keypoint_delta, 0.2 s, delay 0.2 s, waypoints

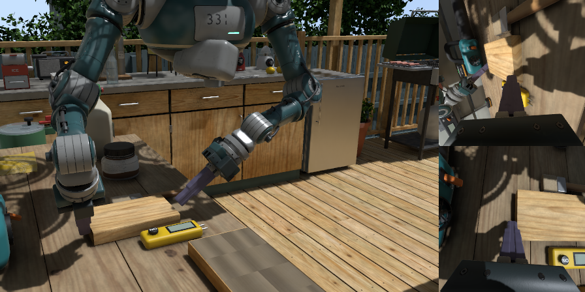R -262 401 754, -16 84 52, 90 -8 42, 0. L -78 380 851, -72 61 -33, 54 79 28, 0. Camera 431, 0 29 96, 100 -1 0

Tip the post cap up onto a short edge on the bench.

R499501500497500498505499501 L472499497502503501497496499
